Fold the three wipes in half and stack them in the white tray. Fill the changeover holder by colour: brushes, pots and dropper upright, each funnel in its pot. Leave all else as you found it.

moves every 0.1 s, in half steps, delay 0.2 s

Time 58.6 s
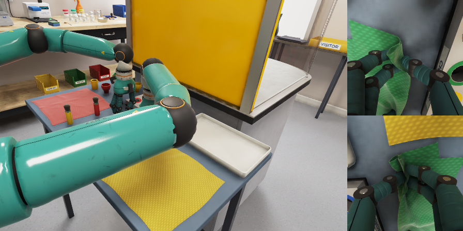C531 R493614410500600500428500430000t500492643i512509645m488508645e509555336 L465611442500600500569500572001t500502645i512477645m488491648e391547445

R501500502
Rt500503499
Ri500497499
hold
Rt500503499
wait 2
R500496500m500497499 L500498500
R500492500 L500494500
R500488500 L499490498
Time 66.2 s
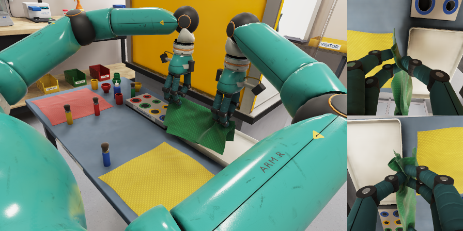C531 R546577380500600500431500427000t500493645i512507646m488507646e560537309 L514577410500600500569500573001t500502645i512477645m488491648e441531415

R541500521509500492500 L539500522509500492500
R538500520508500491500 L537500519509500492500
R535500520508500491500 L535500520508500491500
R534498519509500492500 L535500520508500491500
R534500519509500492500 L532500520509500492500
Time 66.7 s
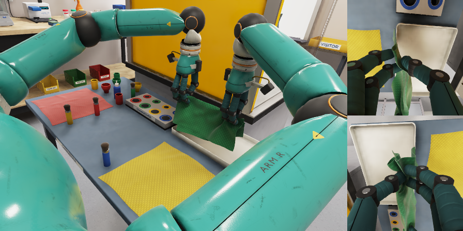C531 R555577385506600506432509427000t500493645i512507646m488507646e560538309 L523577415506600507569491572001t500502645i512477645m488491648e447531412

R532500520509500492500 L531500518509500492500
R529500520508500491500 L529500520509500492500
R528500518508502491500 L529502520509500492500
R525500518509500492500 L525502518508500491500
R525502518509500492500 L524502519508500491500
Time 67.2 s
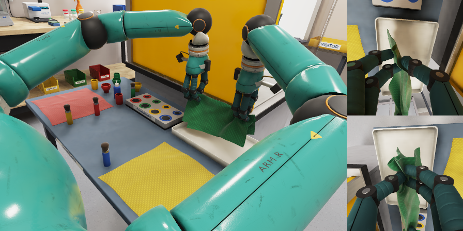C531 R564577390514598514433519429000t500493645i512507646m488507646e559538310 L532577420513598514568481571001t500502645i512477645m488491648e452532410

R523500518508500494500 L521500519508500494500
R521500519506500495500 L521502519506500495500
R521502519506500495500e495496507 L520502517506500495500
R520504517505500493500 L520504517506500495500
R517502517505500493500 L520504517506500495500
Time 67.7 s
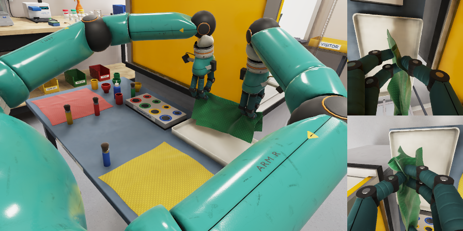C531 R570577395519596521434528430000t500493645i512507646m488507646e559538311 L539577425519596520566472570001t500502645i512477645m488491648e454533408

R518506516505500496500 L518506516506500495500
R518506516505500496500 L518504516505500493500
R517506517506500495500 L516506516503500495500
R516506516506500495500 L516508516505500496500
R516508513505500496500 L516508516505500496500
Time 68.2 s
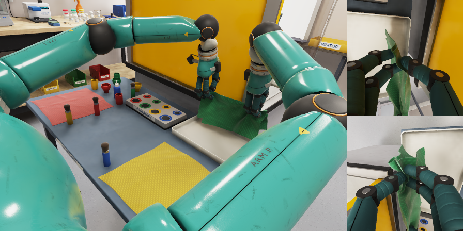C531 R575578399523594524435534432000t500493645i512507646m488507646e558539312 L543578430524594525565466568001t500502645i512477645m488491648e457534407

R514508514506500495500 L514508514506500495500
R513508515506500495500 L513508513506500495500
R512508514505500496500 L513508513505500496500
R512508511505500496500 L512508511505500496500
L507506505
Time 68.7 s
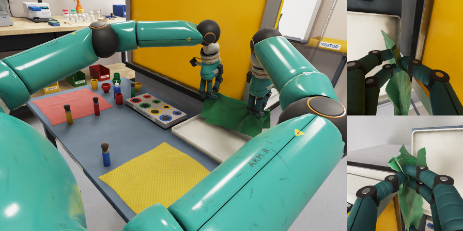C531 R580580404528591529437540434000t500493645i512507646m488507646e557541314 L548580434528591529563460566001t500502645i512477645m488491648e459537406

R503502500
R500500500
hold
hold
hold
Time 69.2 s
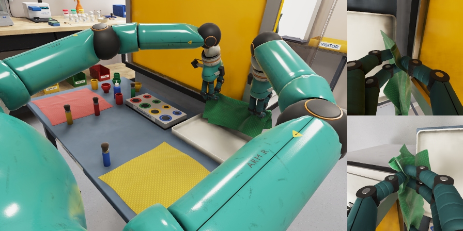C531 R581581405529591531438542434000t500493645i512507646m488507646e557542314 L549581435529591531563458566001t500502645i512477645m488491648e459537406

hold
hold
hold
hold
hold
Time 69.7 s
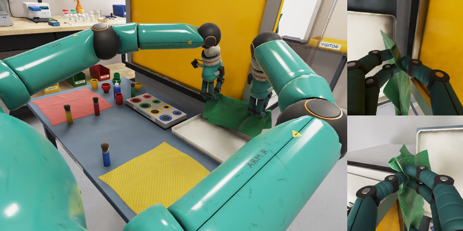C531 R581581405529591531438542434000t500493645i512507646m488507646e557542314 L549581435529591531563458566001t500502645i512477645m488491648e459537406

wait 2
R504504505 L504504505
R506510508502500499500 L506510508502500499500
R506514508 L506514508
R505514503500500497500 L504514505502500499500
R504512502500500497500 L504514502503500497500
R501512502503500497500 L501512502
R500514500 L500512500500500497500
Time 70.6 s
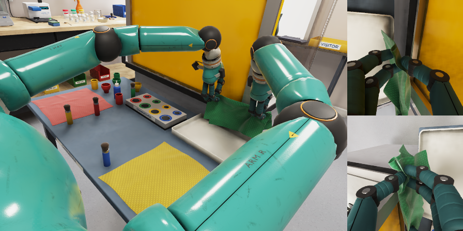C531 R582583407530590531438544435000t500493645i512507646m488507646e557543315 L551583437530590532562457565001t500502645i512477645m488491648e460539406

R500514500 L500512500
R499512498 L499512498502500499500
R495512494 L495514494
R491514489 L489514491
R487516487 L487514487
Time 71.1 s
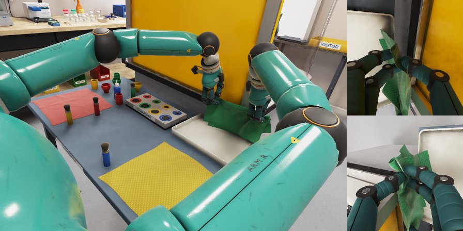C531 R582587407531589533439545435000t500493645i512507646m488507646e558545314 L551587437531589533561455565001t500502645i512477645m488491648e459540407

R486514486 L486514486
R487512485e511496483 L487514485
R487512485 L487512485498500501500
R487510485 L486510486
R486512486498500501500 L486510486497500503500
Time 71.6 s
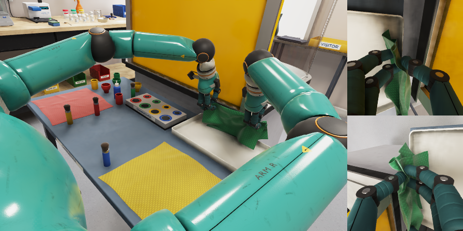C531 R579591403531589533439545435000t500493645i512507646m488507646e562546309 L547591433531589533561454564001t500502645i512477645m488491648e454541411

R486510486497500503500 L487510485
R486512483 L486510483
R486512483497500503500 L484510484498500501500
R484512484 L484512484497500503500
R484512484 L484512484
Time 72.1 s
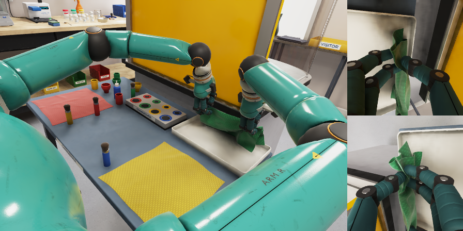C531 R575594399530590532438544435000t500493645i512507646m488506646e564547306 L544594429530590532562456565001t500502645i512477645m488491648e452541412

R484512484498500501500 L486514483497500503500
R484514484497500503500 L486514483
R484516484498500504500 L484516484497500503500
R486518483498500504500 L484516484497502503500
R486518483497500503500 L486518483497500503500e491496502
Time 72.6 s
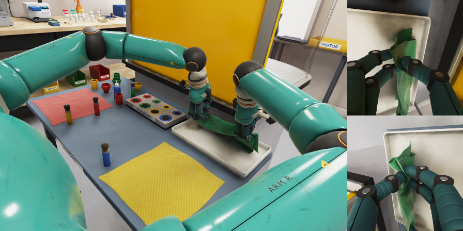C531 R570598394529591530437541434000t500493645i512507646m488507646e566548303 L539598424528591530563459566001t500502645i512477645m488491648e448541414

R486518486497500503500 L486518483497500503500
R486516486497500503500 L487516485497500503500
R487516485497500503500 L486516486497500503500
R488516486497500503500 L487516487
R488516486 L487516487498500501500
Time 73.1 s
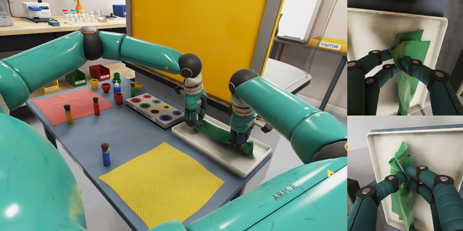C531 R567602390526592528436538433000t500493645i512507646m488507646e567550301 L535602420527592528564462567001t500502645i512477645m488491648e447541415

R487516487498500501500 L490516488497500503500
R488516489498500501500 L490514488
R491514489497500503500 L490514488498500501500
R491514489 L489514491498500501500
R489514491498500501500e502498496 L491514489
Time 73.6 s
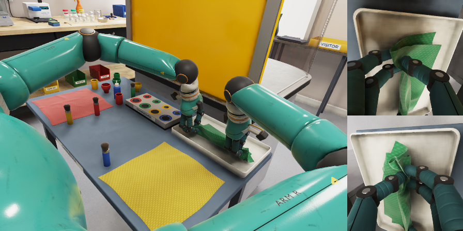C531 R563607387525593526436536432000t500493645i512507646m488507646e568552299 L532607417525593526564464568001t500502645i512477645m488491648e445543417

R492514491498500501500 L492514491498500501500
R495508494 L494512492t500493497i500499501m500510496
L496510495500500503500
Lt500492497
Lm500511496
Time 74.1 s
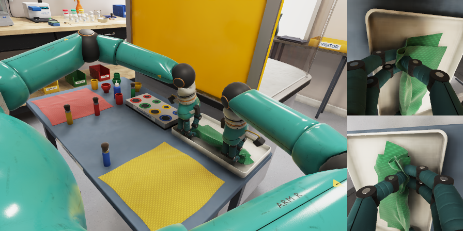C531 R561610384524594525435534432000t500493645i512507646m488507646e569552298 L530609415524594525565465568000t500502645i512483644m488491648e444543417

Li500495501
Lt500492496m500512496
hold
R503496503497500503500 L498502501498500501500
R504492505494500505500 L501498502495500504500i500495502
R502490506494500505500t500504498i500496499m500496498 L503496503494500505500t500495497i500498502m500510496
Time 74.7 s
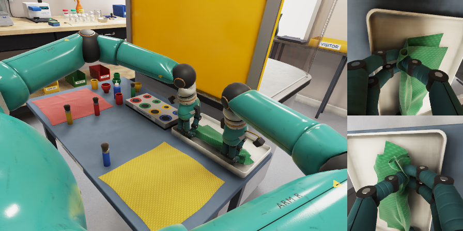C531 R561610385523594524435533432000t500493645i512507646m488507646e568552298 L530609415523594524565467568000t500501645i512484644m488491648e445544417

R501492504495500507500t500500499i500500499m500500499 L503494503494500505500t500502499i500504502m500504497
R503494503497500505500t500495500i500505500m500505500 L503492503495500504500t500510500i500507501m500498498
R503496500t500496501i500504501m500504501 Lt500509500i500509501m500499499
R500496500497500500500t500492501i500507501m500507501 L501496502498500501500t500513500i500502500m500494499
R500496500t500496501i500504501m500504501 Lt500505500i500501500m500496500
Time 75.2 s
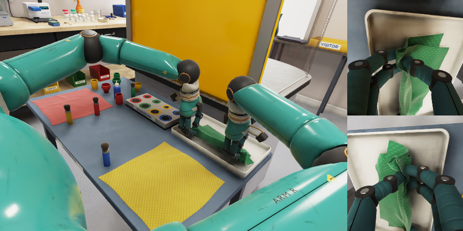C531 R562608385519596520434527431001t500491645i512509646m488509646e567552300 L530608415519596520566473570001t500507645i512486646m488491647e446544416

Rt500495500i500505500m500505500 L501498502t500505500i500496500m500494500
Rt500498500i500502500m500502500
R500500500500500503500t500496500i500504500m500504500 L500498500498500501500t500504500i500495500m500496500
R501498502t500498500i500502500m500502500 L500498500i500497500
R501498502498500501500t500496500i500504500m500504500 Lt500504500i500496500m500496500
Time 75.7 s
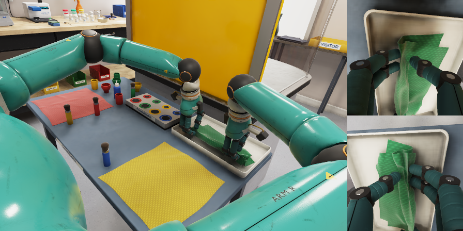C531 R562607385518597519433526430014t500484645i512515647m488515647e567551301 L530607416518597519567474570015t500517645i512484647m488484646e447544416

R500498500t500498500i500502500m500502500 L500498500498500501500
Rt500496500i500504500m500504500 Lt500504500i500496500m500496500
R500498500t500498500i500502500m500502500 L500498500
R500496500498500501500t500496500i500505500m500504500 L500498500t500503500i500497500m500496500
R500496500t500498500i500502500m500502500 L500496500498500501500t500503500i500497500
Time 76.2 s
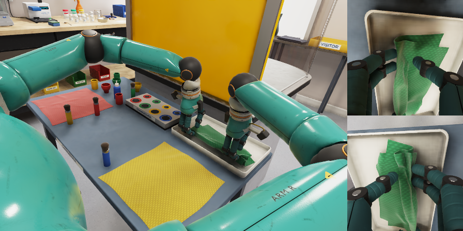C531 R562607385517597518433525430023t500479646i512520647m488520647e567551301 L530607416517597518567475570025t500522645i512479647m488480646e447543416

R500496500498500501500t500495500i500505500m500505500 L500494500t500504500i500496500m500496500
R500492500497500503500t500498500i500502500m500502500 L502492499497500503500i500497500
R499488498497500503500t500495500i500505500m500505500 L499488498t500504500i500496500m500496500
R497484497497500503500t500498500i500502500m500502500 L497484497497500503500
R497480497t500495500i500505500m500505500 L497480497t500503500i500496500m500496500
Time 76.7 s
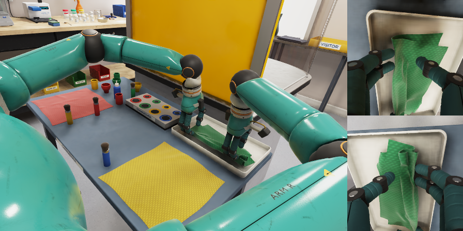C531 R562605385516597516433522429032t500474646i512524647m488524647e566550302 L530605415516597516567477571035t500527645i512475647m488475647e448543415

R496476495497500503500t500498500i500502500m500502500 L497476497498500504500t500502500
R496474495t500496500i500505500m500505500 L496474495498500504500t500504500i500496500m500496500
R495472497497500503500t500498500i500502500m500502500 L496472495497500503500t500503500i500498500m500498500
R496472495497500503500t500495500i500505500m500505500 L495472497497500503500t500504500i500496500m500496500
R496470495497500503500 L495470497497500503500
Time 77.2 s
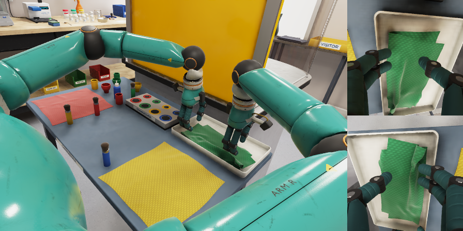C531 R561598384513598514432519429043t500469646i512530647m488529647e566547302 L529598414513598514568481571044t500531645i512470647m488470647e448540414

R497478497 L497480497
Rt500499500 L499492498
hold
hold
R507504502497500503500t500502500i500498500m500498500 L492498491497500503500t500502500i500499500m500499500
R514506504497500505500t500503499i500497499m500497499 L483496483495500504500t500503500i500497500m500497500
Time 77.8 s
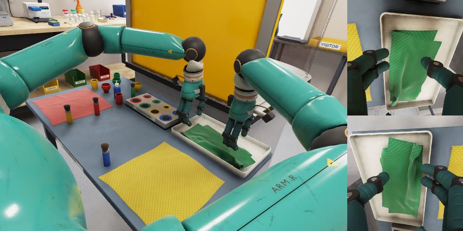C531 R560594384512598512432518429050t500466646i512533647m488533647e565545303 L528594414512598513568482571049t500534645i512467647m488467647e448538414

R518508506495500507500t500503500i500496500m500496500 L479496481494500505500
R518508506494500505500t500503500i500498500m500497500 L478496480494500505500t500503500i500497500m500497500
R516508507494500505500t500506499i500496499m500495499 L476498478495500507500
R514508507495500504500t500505500i500495500m500495500 L476498478495500507500t500503500i500497500m500497500
R514510507495500504500t500504500m500495500 L477498475494500505500m500498500
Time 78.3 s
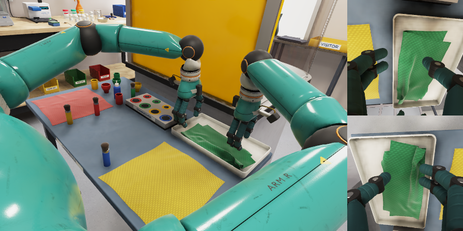C531 R563596384508599509432512428043t500469645i512530647m488529647e564547305 L524593409509599509568488572055t500537645i512465647m488465647e446537415

R512512505494500505500t500503501i500496501m500496501 L477498475494500505500t500502500i500497500m500497500
R512512505494500505500t500504500i500495500m500496500 L474498475494500505500
R509510505494500505500i500498499 L474498475494500505500t500502500i500497500m500497500e488488502
R508510504494500505500t500503500i500497500m500496500 L474500475494500505500t500502500i500498500e487492503
R505512503495500504500t500502500i500498500m500498500 L475500474494500505500t500503500i500498500m500498500e488500505
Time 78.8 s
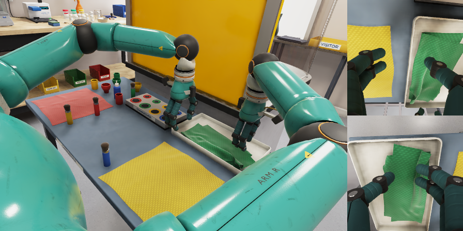C531 R567598386503600503431505427031t500476645i512524647m488523647e562549310 L517593403504600504569495572061t500539645i512461647m488461647e443537416

R505514503t500505499i500496500m500496499 L471502472m500498500e490496503
R504514502t500501500i500499500m500499500 L469502469t500503500i500498500m500498500
R504516502t500503499i500498499m500497499 L466504466i500498500m500498500
R504518502t500501500i500497500m500498500 L466508463498502501500t500502500i500497500m500498500
R503520500i500498500 L464510463m500498500
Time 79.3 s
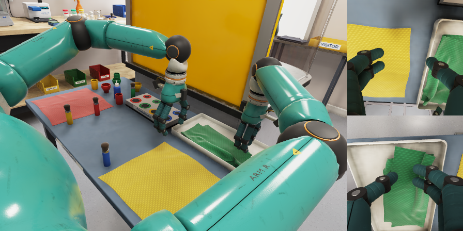C531 R569602387500600500431500427022t500480645i512520646m488519646e560551313 L508594394501600501569499572067t500543645i512459647m488458647e437535418

R501520502t500501501 L464512463t500502500i500497500m500497500
R501520502t500501500m500499500 L465514464i500498500m500498500
R501518502t500504499i500497499m500496499 L469514469t500503500i500498500m500497500
R502516499t500501500i500500501m500499500e501498502 L473514471m500498500
R502514499t500503499i500498499m500498499 L477516475
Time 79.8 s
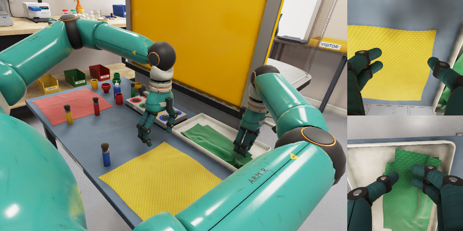C531 R569608387500600500431500428018t500482645i512518646m488517646e560554313 L499597384500600500569500572073t500545645i512455647m488456647e433535419

R500510500t500499500i500501500m500501500 L481516480i500499500
R500512500t500503499i500498499m500498499 L483516483
R500510500t500499501i500501501m500501501 L486518486
R500508500t500502500i500498500m500498500 L488518486
R500508500t500505498i500496499m500496499 L490520488
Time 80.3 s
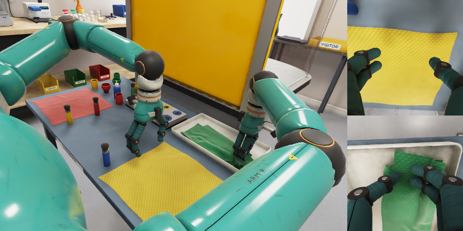C531 R569611387500600500431500427013t500485644i512516646m488515645e560554313 L493601378500600500570500572076t500547645i512454647m488454647e432536420

R500506500t500499501i500499501m500501501 L491520489
R500504500i500501501
Rt500496502m500503501 L499504498
hold
Rt500497500m500502500
